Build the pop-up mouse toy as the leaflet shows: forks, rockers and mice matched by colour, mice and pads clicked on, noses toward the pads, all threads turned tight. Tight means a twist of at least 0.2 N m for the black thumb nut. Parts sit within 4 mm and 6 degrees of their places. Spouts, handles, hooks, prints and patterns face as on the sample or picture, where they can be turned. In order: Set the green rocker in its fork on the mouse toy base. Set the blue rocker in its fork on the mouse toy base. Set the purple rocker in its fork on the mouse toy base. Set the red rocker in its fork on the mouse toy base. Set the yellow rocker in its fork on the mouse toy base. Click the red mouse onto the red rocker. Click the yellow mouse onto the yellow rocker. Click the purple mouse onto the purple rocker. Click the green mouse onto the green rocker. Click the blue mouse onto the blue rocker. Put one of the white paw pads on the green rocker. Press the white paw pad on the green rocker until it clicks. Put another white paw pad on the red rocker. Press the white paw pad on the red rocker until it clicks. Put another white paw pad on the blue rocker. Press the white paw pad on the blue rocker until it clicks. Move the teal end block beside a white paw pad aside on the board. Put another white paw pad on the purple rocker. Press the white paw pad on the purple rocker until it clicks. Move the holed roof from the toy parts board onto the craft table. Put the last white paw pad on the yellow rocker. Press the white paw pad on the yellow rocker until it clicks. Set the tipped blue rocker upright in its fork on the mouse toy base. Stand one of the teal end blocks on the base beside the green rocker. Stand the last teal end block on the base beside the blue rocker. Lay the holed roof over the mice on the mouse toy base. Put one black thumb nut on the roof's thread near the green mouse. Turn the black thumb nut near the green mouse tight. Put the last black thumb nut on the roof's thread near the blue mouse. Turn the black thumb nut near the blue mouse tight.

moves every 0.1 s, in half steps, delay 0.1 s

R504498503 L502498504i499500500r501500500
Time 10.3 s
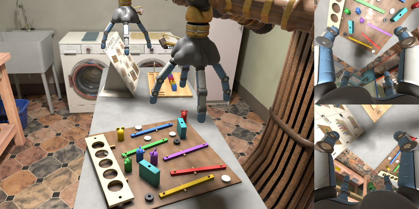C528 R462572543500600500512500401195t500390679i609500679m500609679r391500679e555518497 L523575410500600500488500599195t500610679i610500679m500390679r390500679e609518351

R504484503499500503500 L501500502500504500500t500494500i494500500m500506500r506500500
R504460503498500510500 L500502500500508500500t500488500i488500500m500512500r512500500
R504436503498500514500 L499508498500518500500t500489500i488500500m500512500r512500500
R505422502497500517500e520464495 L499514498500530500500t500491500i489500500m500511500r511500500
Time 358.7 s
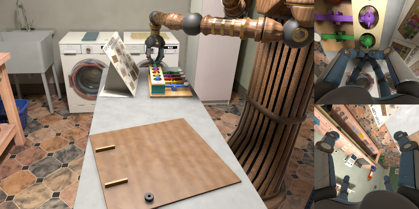C528 R447497567445582483525497403195t500390679i609500679m500609679r391500679e563491532 L496624646500600500436500424021t500520677i520498677m497479678r479504678e542546552

L504502498499532498500i477505486m506527483
L504502498500526500500i478507486r527491483e502500504
L504502498500520500500
L504500498500514500500i478509487m509526484r526489484
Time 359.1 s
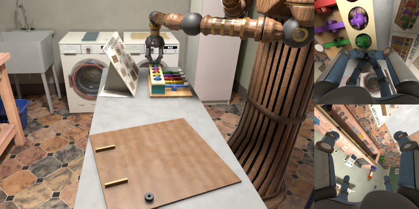C528 R447497567445582483525497403195t500390679i609500679m500609679r391500679e563491532 L496624646500600500421500439020t500520677i519496676m495479677r479505678e542546552

L504500498500510500500i479510487m510526484r526488484
L504500498500508500500i479511487m511526483
Li479512487m512526483r526486483
L504500500500506500500
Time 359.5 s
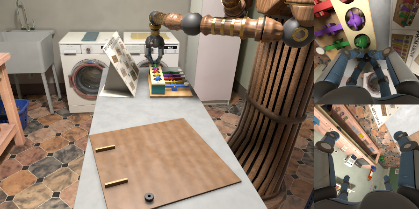C528 R447497567445582483525497403195t500390679i609500679m500609679r391500679e563491532 L496624646500600501418500443020t500520677i519496676m494480677r479505678e542546552

Lt499483490i479514486m513526483r526485483
hold
hold
L504498498499492498500t499483490i478515486m514526483r526484483
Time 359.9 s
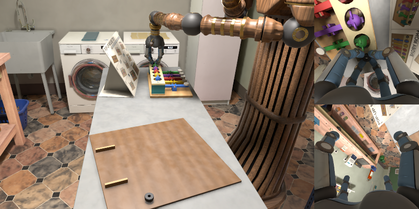C528 R447497567445582483525497403195t500390679i609500679m500609679r391500679e563491532 L496624646500600500417500444020t500520677i519496676m495480677r479504677e542546552

L504496498499482498500t499487493i482507490m506521488r522492488
L504496498500488500500t500496498i494504497m503507497r507496497
Lt500501500i500499500m499500500r500501500
Li501499500m499499500r499501500
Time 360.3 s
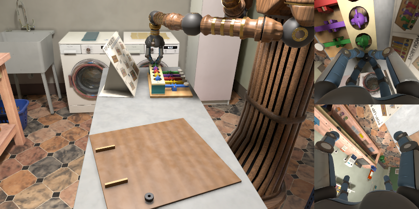C528 R447497568445582483525497403195t500390679i609500679m500609679r391500679e563491532 L496624646500600500423500436022t500521678i520497677m496479678r479504678e543546553

L504498498t500501499i501500499m500499499r499500499
Lt500502499i502500499m500498499r498499499
L504498498500500500500
L504498498
